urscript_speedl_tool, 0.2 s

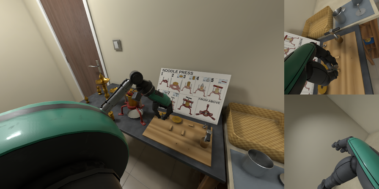R 545 144 -230, 12 -11 99, 97 -21 -14, 96, tips 15 -12 123, 21 106 124, 4 106 125, -13 107 122, -28 104 102. L 66 350 349, 1 100 0, -99 1 14, 7, tips 15 -34 124, 24 -55 125, 6 -59 125, -10 -43 56, -22 -42 51. Base. Head 52 29. Camera 520, -4 53 84, 100 8 0

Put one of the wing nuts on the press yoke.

speedl(in_tool([0.000, 0.000, 0.000, 0.00, 0.00, 0.00]), a=5) # right
rq_move(0) # right
set_thumb([0.000, 0.000, 0.000]) # right
set_index([0.000, 0.000, 0.000]) # right
set_middle([0.000, 0.000, 0.000]) # right
set_ring([0.000, 0.000, 0.000]) # right
set_little([0.000, 0.000, 0.000]) # right
speedl(in_tool([-0.069, 0.077, -0.111, -0.03, -0.01, -0.84]), a=5) # left
rq_move(255) # left
set_thumb([0.000, 0.000, 0.000]) # left
set_index([0.000, 0.000, 0.000]) # left
set_middle([0.000, 0.000, 0.000]) # left
set_ring([0.000, -0.005, -0.001]) # left
set_little([0.000, 0.000, 0.000]) # left
set_base([0.000, 0.000, 0.00])
set_head([0.00, 0.00])
